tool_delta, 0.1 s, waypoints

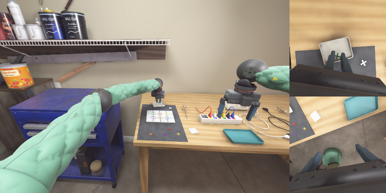R 405 315 453, 0 100 0, 98 0 -18, 110. L 124 503 966, 12 93 34, 94 0 -33, 19. Camera 550, 0 43 90, 100 1 0

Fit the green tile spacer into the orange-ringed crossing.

R500500500500500500500 L431530443504499489494
